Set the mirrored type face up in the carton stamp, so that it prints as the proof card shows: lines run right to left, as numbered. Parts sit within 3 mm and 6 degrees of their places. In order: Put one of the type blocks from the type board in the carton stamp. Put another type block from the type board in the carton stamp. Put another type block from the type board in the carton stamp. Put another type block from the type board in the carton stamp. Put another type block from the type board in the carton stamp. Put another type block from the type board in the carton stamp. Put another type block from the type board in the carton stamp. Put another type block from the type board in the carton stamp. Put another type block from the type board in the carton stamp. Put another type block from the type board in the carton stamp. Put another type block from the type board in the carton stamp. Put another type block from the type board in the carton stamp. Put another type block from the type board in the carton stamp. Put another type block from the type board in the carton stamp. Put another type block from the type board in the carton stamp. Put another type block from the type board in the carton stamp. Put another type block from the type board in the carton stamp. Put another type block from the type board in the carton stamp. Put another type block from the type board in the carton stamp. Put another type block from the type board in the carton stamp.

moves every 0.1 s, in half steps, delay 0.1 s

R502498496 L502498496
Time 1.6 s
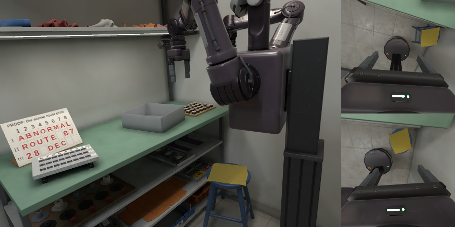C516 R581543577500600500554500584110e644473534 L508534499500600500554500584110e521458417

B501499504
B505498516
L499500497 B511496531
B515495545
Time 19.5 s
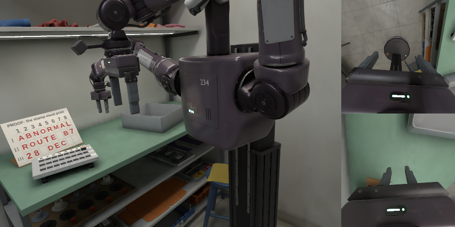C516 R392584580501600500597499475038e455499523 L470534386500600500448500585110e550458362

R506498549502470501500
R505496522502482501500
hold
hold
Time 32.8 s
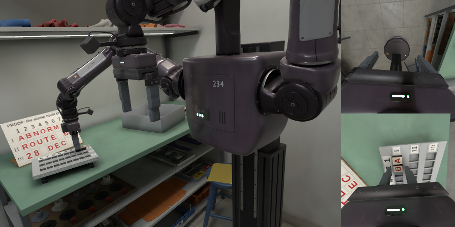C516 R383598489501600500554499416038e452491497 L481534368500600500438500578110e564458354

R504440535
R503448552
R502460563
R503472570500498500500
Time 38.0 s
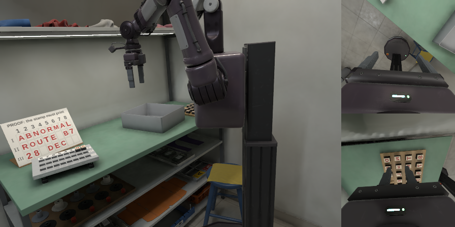C516 R547584689501600500574499433038e547506601 L462534486500600500519500598110e505458415

hold
hold
hold
hold
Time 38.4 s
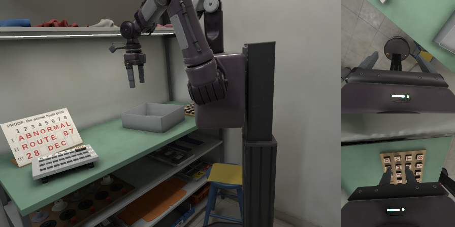C516 R548584689501600500574499433038e547507601 L462534487500600500519500598110e505458415

R500520496
R500550496
R502576496
R500590496
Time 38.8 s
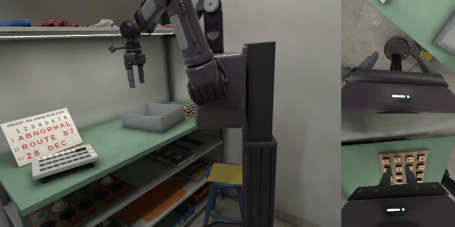C516 R547594689501600500574499433038e547512602 L462534486500600500519500598110e505458415

R502584496
R502566496
R502544495
R502524495
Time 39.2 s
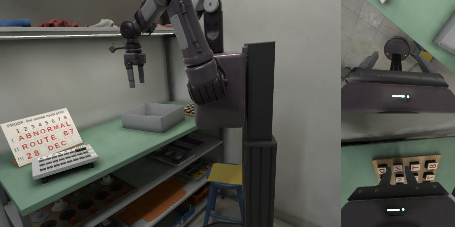C516 R547610689501600499574499433038e547523604 L462534487500600500519500598110e505458415

R501508494
hold
R501496494
R501496494500500500482
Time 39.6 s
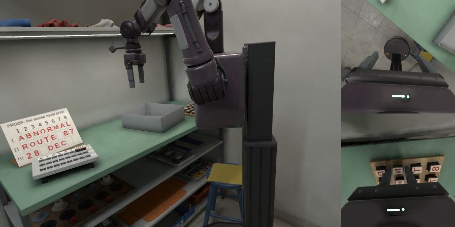C516 R547612689501600500574499433038e547524604 L462534487500600500519500598110e505458415

hold
hold
hold
hold
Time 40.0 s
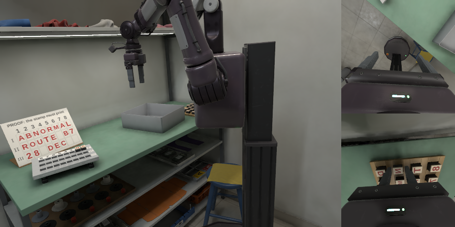C516 R547612689501600499574499433028e547524604 L462534487500600500519500598110e505458415

hold
R502494495
R502486495
R502474492500500500493
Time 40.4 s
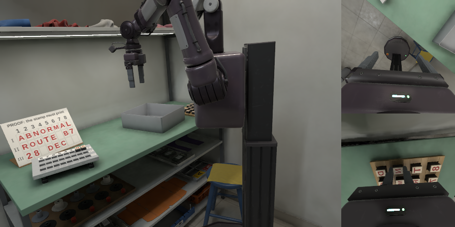C516 R547611689501600499574499433026e547524604 L462534487500600500519500598110e505458415

R501456494502500501504
R500442491
R496434489
R492432488
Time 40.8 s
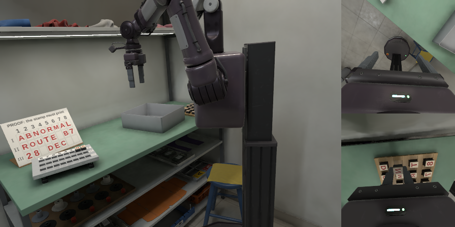C516 R547600689501600500574500433026e547514603 L462534487500600500519500598110e505458415

R485434484
R478438481
R467446476
R459456470498502499500
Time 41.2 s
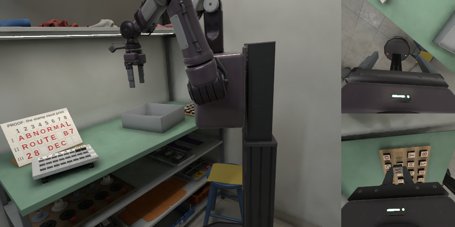C516 R541587685501600500574500433026e545502599 L462534487500600500519500598110e505458415

R451468467498514499500
R448478465500526500500
R446488464500530500500
R444494463500530500500
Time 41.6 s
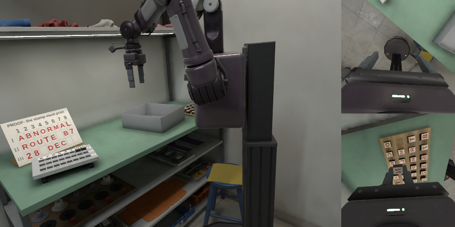C516 R530582678501600500562499422026e540493594 L462534487500600500519500598110e505458415

R444498463500532500500
R444498463499532502500e492492494
R451498467499530502500
R460496473500530500500
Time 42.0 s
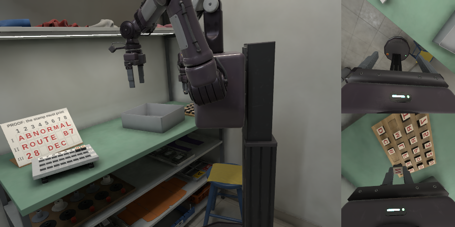C516 R517582671501600499541499409026e538490592 L462534487500600500519500598110e505458415

R473496481500532500500
R484498486500530500500
R493498490500518500500
hold
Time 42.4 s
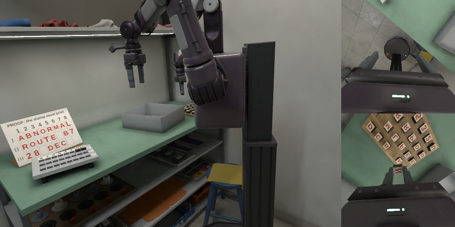C516 R513582668501600499522499402026e537489591 L462534487500600500519500598110e505458415

hold
R503498499
hold
hold
B500503506
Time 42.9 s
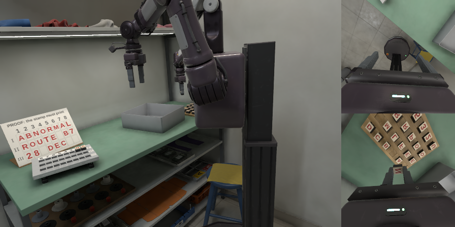C516 R513582668501600499522499402026e537489591 L462534487500600500519500598110e505458415

B501507515
B502511526
B502516536
B502521546
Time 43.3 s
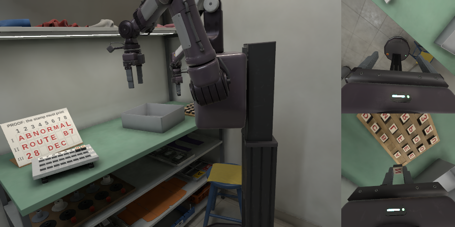C516 R497582660501600499529498404026e527489585 L460534475500600500511500599110e508458406

B502525554
B503527561
B503529567
B503532572
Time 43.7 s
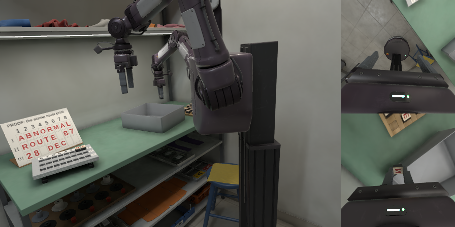C516 R464582638501600499544499410026e503489566 L457534450500600500496500600110e517458387

B502534575
B502534576
B502534576
B503533575
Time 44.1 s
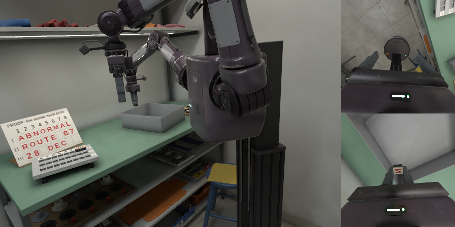C516 R424582598502600500564499423026e479489537 L461534413500600500472500596110e535458366

B503532572
B503530568
B502528563
B502524556
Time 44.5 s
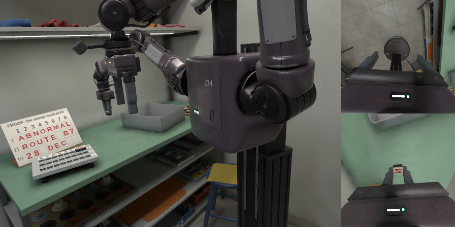C516 R396582552502600500579499439026e463489506 L473534380500600500452500588110e554458351

B502521547
R504498502499500502500 B502517538
B502512528
B501508518
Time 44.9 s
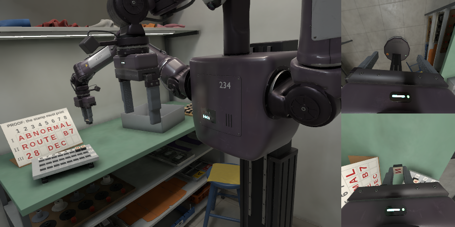C516 R385582521501600500587499450026e457489487 L484534361500600500440500580110e567458344

B500503508
hold
hold
hold
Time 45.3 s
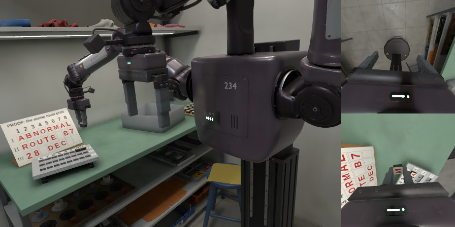C516 R383582517501600500588499452026e457489485 L486534359500600500438500579110e568458344

hold
hold
R503496497
hold
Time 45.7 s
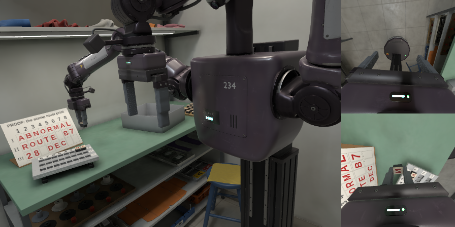C516 R383582516501600500588499452026e457489485 L486534359500600500438500579110e568458344

hold
hold
R502496486500506500500
R499496469500514500500
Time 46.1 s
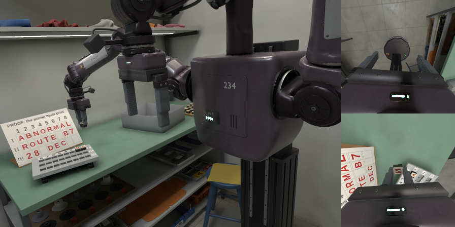C516 R383582516501600500588499452026e457489485 L486534359500600500438500579110e568458344

R495498449500522500500
R493500433500530500500
R492504426500534500500
R493508424500534500500
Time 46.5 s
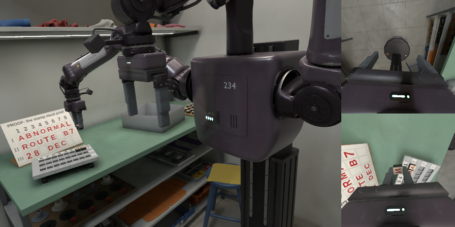C516 R381582504501600500577499436026e456487482 L486534359500600500438500579110e568458344

R492518426500534500500
R494530431500530500500
R496542447500524500500
R496546465497516501500
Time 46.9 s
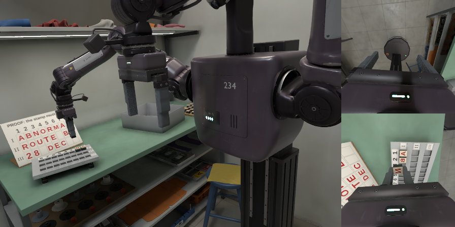C516 R379588488502600500559499419026e453490480 L486534359500600500438500579110e568458344

R499536482497508501500
R502522495
R503508497
R504502500
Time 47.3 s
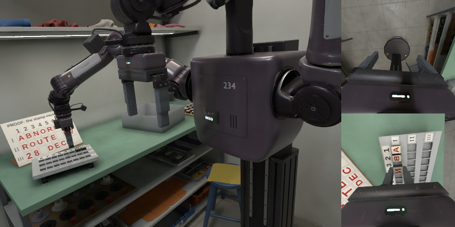C516 R378596485501600499554498416026e451493480 L486534359500600500438500579110e568458344

R504498500
hold
R504500502
R502512501
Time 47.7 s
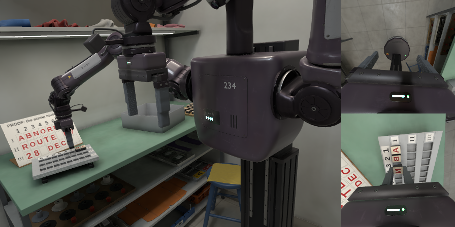C516 R378596485501600499554498416026e451494480 L486534359500600500438500579110e568458344

R500522500
R500526500502502501500
R501522498
R503516499
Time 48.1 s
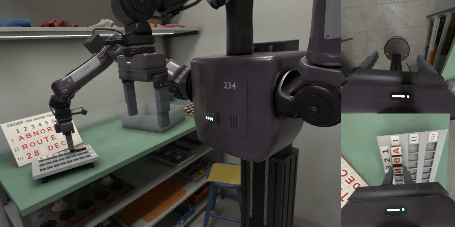C516 R378601485502600500553499415026e449497480 L486534359500600500438500579110e568458344

R504512500500500500512
hold
hold
R503498499
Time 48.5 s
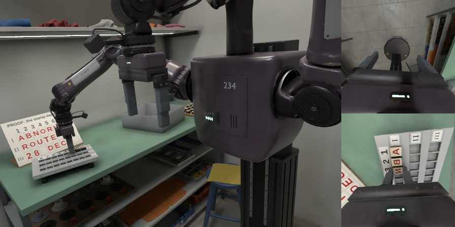C516 R378604485502600500553499415028e449498480 L486534359500600500438500579110e568458344

hold
hold
hold
hold
R504488500
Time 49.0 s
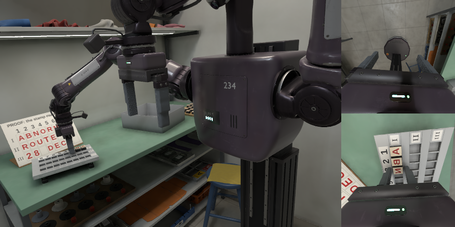C516 R377604485502600500553499415038e449498480 L486534359500600500438500579110e568458344

R504476502
R504462502
R505452504
R506446516
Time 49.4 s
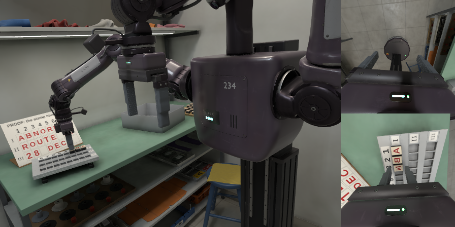C516 R378597485501600500553499415038e451494480 L486534359500600500438500579110e568458344

R509446528
R510454540
R513464548
R514474555
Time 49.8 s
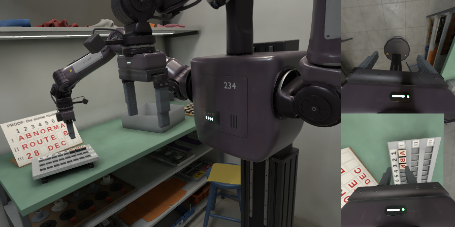C516 R379587494501600499553499415038e455490482 L486534359500600500438500579110e568458344

R515480558500496500500
R515486559500484500500
R515490559500474500500
R516492560500468500500
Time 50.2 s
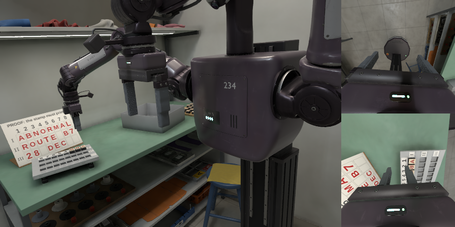C516 R382584509502600499565498424038e457489484 L486534359500600500438500579110e568458344

R516494562500466500500
R515498559500468500500
R515500559502468501500
R516498562502466501500
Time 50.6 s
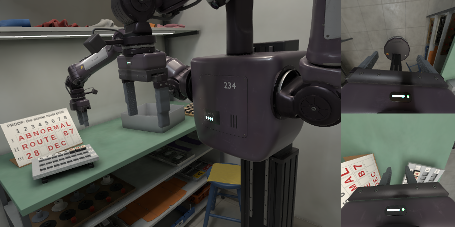C516 R384584521502600500580498441038e457490487 L486534359500600500438500579110e568458344

R516496562500466500500
R516498560500468500500
R515498558500468500500
R512498550500468500500
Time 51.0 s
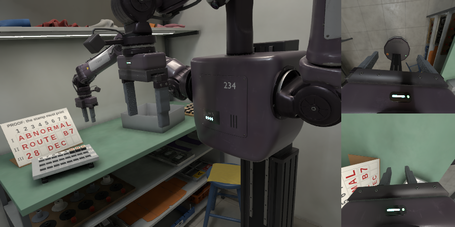C516 R387584535502600500593498463038e457494490 L486534359500600500438500579110e568458344

R512498541500468500500
R509498528501466503500
R508498517501470503500
R506496507500482500500
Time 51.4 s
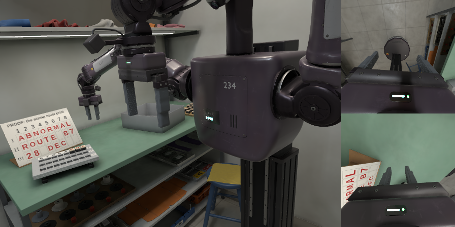C516 R388584542501600501599499487038e457496492 L486534359500600500438500579110e568458344

hold
R503498499
hold
hold
B498499493
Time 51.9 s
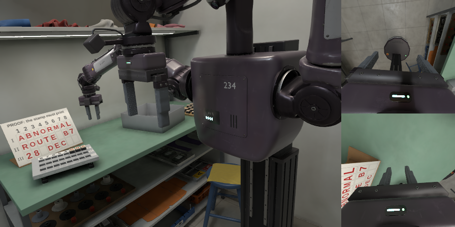C516 R388584542502600501600498490038e457496492 L486534359500600500438500579110e568458344

B494498482
B489496469
B485495458
B482494447
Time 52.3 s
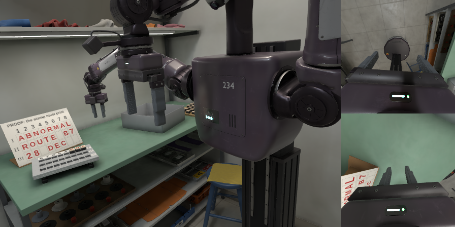C516 R399583556502600501599498483038e466496504 L484534366500600500444500583110e564458347

B479493439
B477492433
B475492429
B475492427
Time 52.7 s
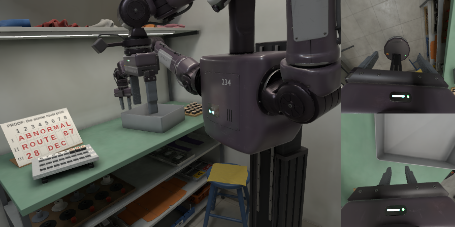C516 R435584593502600500593498464038e492496530 L482534391500600500461500592110e556458356

B475492427
B476493430
B478493435
B481493442
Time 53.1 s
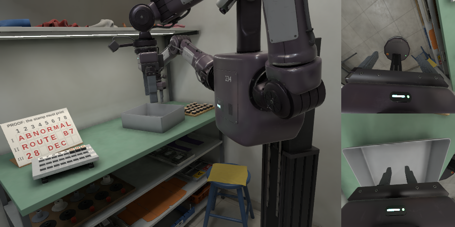C516 R484584626502600500583498444038e525496551 L485534418500600500483500598110e549458367

B484494451
B487496462
B491497474
B495498486
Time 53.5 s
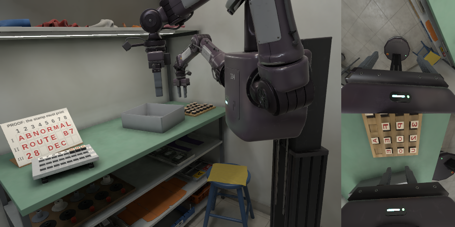C516 R518584640501600499574499433038e545496559 L489534435500600500497500600110e547458374

hold
hold
hold
hold
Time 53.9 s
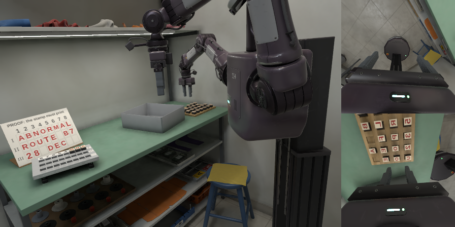C516 R521583641502600500574499432038e546496560 L489534436500600500498500600110e546458375

hold
hold
hold
hold
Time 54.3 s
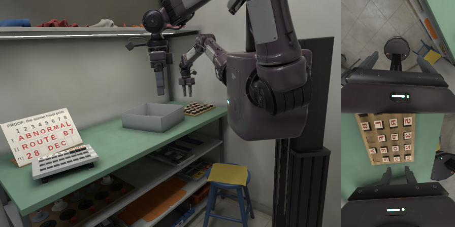C516 R522584641502600499573499432038e546496560 L490534436500600500498500600110e547458375

R499522497
R498550499
R499576502500498500500
R500590500
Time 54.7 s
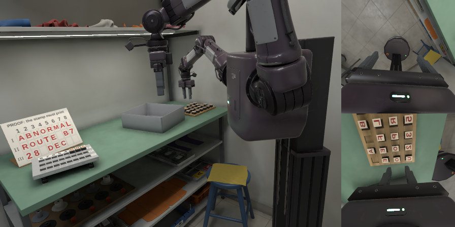C516 R521591641502600499574498432038e545502562 L490534436500600500498500600110e546458375

R503586499
R503566497
R502544496
R502526496
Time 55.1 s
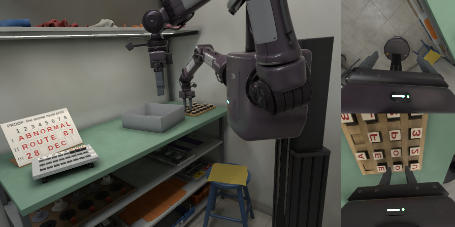C516 R521609641502600499574498433038e544512565 L490534436500600500498500600110e547458374

R502508496
hold
R502498496
R502498496500500500482
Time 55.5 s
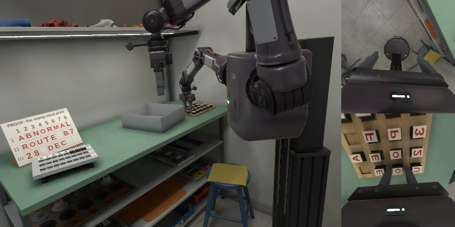C516 R521612641502600499574498433038e544513566 L490534436500600500498500600110e547458374

hold
hold
hold
hold
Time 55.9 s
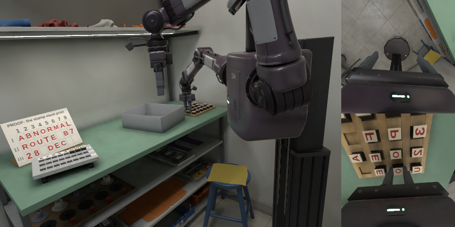C516 R521612641502600499574498433026e544513566 L490534436500600500498500600110e546458375

hold
R503494497502500501493
R503482497502500501504
R502468496
R502450495
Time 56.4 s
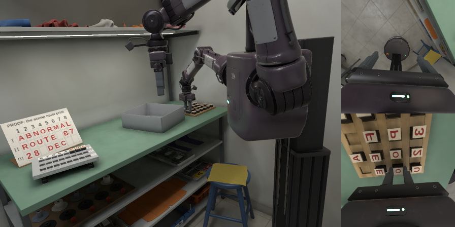C516 R521610642502600500574499433026e544510565 L490534436500600500498500600110e546458375

R501434494498502499500
R495426491498504499500
R491424487500508500500
R482428481500512500500
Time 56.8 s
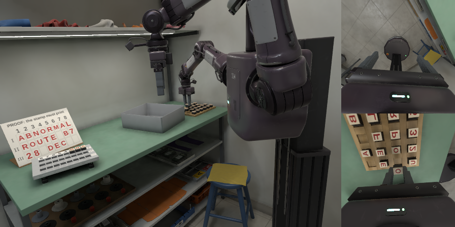C516 R520596641502600499572498431026e544500562 L490534436500600500498500600110e547458375

R474434475500516500500
R462450467500524500500
R451464458500530500500
R445480453500532500500
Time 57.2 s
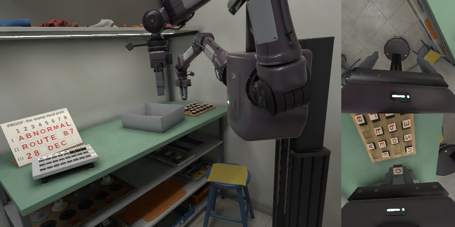C516 R512583635502600499561499421026e542492556 L490534436500600500498500600110e546458375

R443492452500534500500
R449498457500532500500
R456498462499528502500
R469498471499520502500
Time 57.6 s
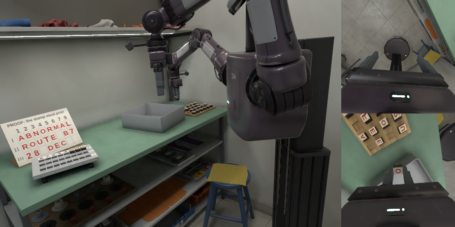C516 R500582625501600499539499408026e539489553 L490534436500600500498500600110e547458375

R482498481500512500500
R492498490
hold
hold
